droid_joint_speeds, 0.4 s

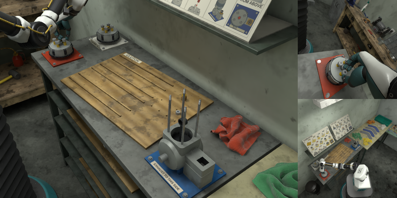R joints 38 18 72 54 -106 -77, 526 -271 106, 0 0 -100, 11 99 0, 18, tips 15 30 124, 23 63 125, 6 63 125, -10 40 66, -21 39 59. Torso joints 449. Base. Camera -740 -844 759, 78 10 -61, 13 -99 0

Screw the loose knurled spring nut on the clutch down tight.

[0.21, -0.08, -0.38, -0.13, -0.18, -0.54, 0.82, 0.000, 0.000, 0.000, 0.000, 0.000, 0.000, 0.000, 0.000, 0.000, 0.000, 0.000, 0.000, 0.000, 0.000, 0.000, 0.000, 0.000, 0.000, 0.000]
